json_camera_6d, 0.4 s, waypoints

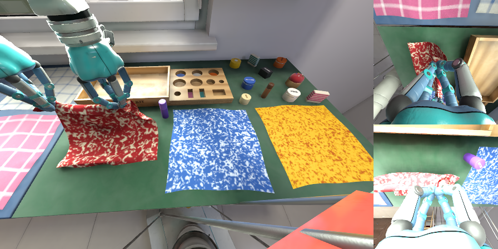R -160 -53 295, 3 65 76, 76 48 -44, 0, tips 0 -7 123, 6 0 116, 0 6 123, -9 0 122. L -314 -46 278, 0 65 76, -75 -50 43, 3, tips 0 10 120, 4 0 127, 0 -6 128, -2 0 124. Base. Head -22 55. Camera 1103, 0 -57 -82
{"right": {"position": [-0.160, -0.053, 0.295], "rotation": [0.650, -0.590, 0.480, 0.760, 0.483, -0.436], "gripper": 0.000, "thumb": [0.000, -0.007, 0.123], "index": [0.006, 0.000, 0.116], "middle": [0.000, 0.006, 0.123], "ring": [-0.009, 0.000, 0.122]}, "left": {"position": [-0.314, -0.046, 0.278], "rotation": [-0.661, 0.575, -0.482, -0.751, -0.502, 0.429], "gripper": 0.003, "thumb": [0.000, 0.010, 0.120], "index": [0.004, 0.000, 0.127], "middle": [0.000, -0.006, 0.128], "ring": [-0.002, 0.000, 0.124]}, "base": [0.000, 0.000, 0.000], "head": [-0.384, 0.961]}

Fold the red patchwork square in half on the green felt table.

{"right": {"position": [-0.166, -0.068, 0.304], "rotation": [0.649, -0.591, 0.479, 0.760, 0.483, -0.434], "gripper": 0.000, "thumb": [0.000, 0.026, 0.092], "index": [-0.021, 0.000, 0.090], "middle": [0.000, -0.036, 0.073], "ring": [0.030, 0.000, 0.078]}, "left": {"position": [-0.319, -0.061, 0.289], "rotation": [-0.661, 0.576, -0.481, -0.751, -0.503, 0.428], "gripper": 0.000, "thumb": [0.000, -0.016, 0.098], "index": [-0.049, 0.000, 0.066], "middle": [0.000, 0.048, 0.066], "ring": [0.039, 0.000, 0.071]}, "base": [0.000, 0.000, 0.000], "head": [-0.385, 0.958]}
